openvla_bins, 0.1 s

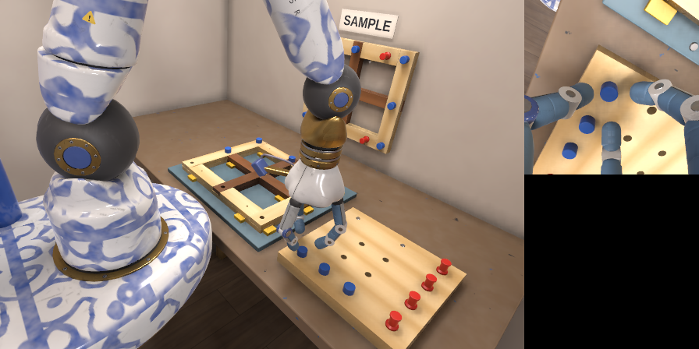R 73 106 548, -7 86 51, 76 -29 59, 36, tips 0 -26 146, 23 13 147, -22 13 146. Base. Camera 1276, 6 -86 -51

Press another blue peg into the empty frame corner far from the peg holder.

126 136 132 128 128 128 53 128 131 129 124 126 128 131 126 129 128 128 128
